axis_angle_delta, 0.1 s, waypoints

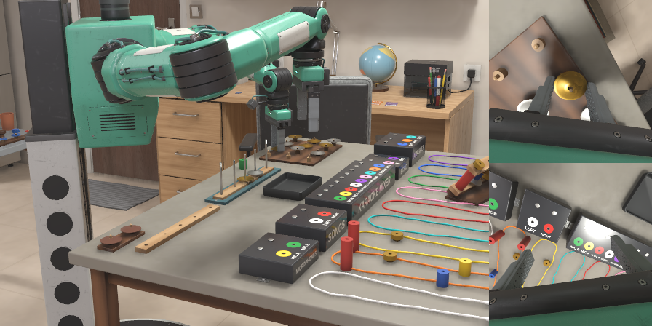R 461 -323 245, 0 0 -100, 0 100 0, 110. L 497 302 27, 0 0 -100, -19 98 0, 45. Base. Camera 156 -1776 569, 11 96 -27, 99 -12 -2

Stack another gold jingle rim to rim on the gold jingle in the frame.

right position: 0.1 0.0 0.0; rotation: 0.79 0.60 0.11 0.1
left position: 0.0 0.0 0.0; rotation: 0.26 0.97 0.02 0.1; gripper: 3.5
base: 0.0 0.0 0.0
